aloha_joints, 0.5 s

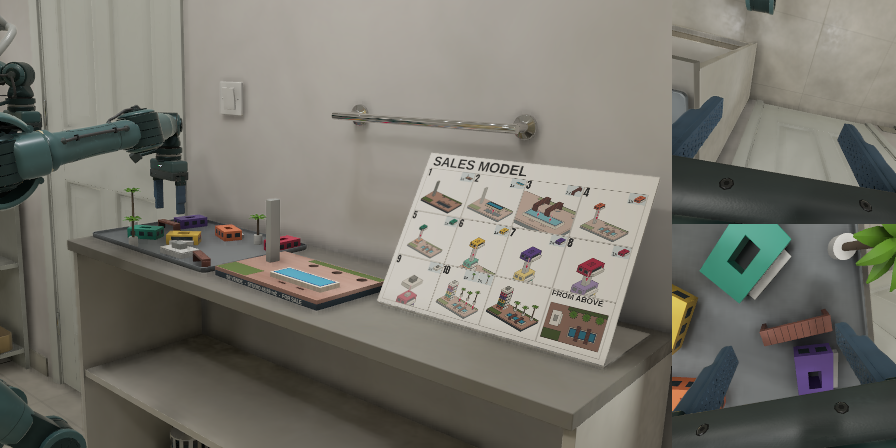R joints 98 1 -100 51 -77 88 -127, 570 -6 870, -1 0 -100, 7 100 0, 93. L joints -15 125 35 126 -54 82 -131, 324 262 985, 0 0 -100, 0 100 0, 110. Torso joints 270. Base. Camera -482 -1540 1216, 72 66 -21, 68 -74 2
[-0.263, 2.183, 0.605, 2.199, -0.936, 1.434, -2.291, 1.00, 1.715, 0.025, -1.750, 0.889, -1.346, 1.534, -2.221, 0.85, 0.270, 0.000, 0.000, 0.000]

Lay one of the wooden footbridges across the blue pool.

[-0.263, 2.182, 0.605, 2.199, -0.935, 1.434, -2.291, 1.00, 1.691, -0.024, -1.752, 0.826, -1.355, 1.522, -2.268, 0.85, 0.270, 0.000, 0.000, 0.000]
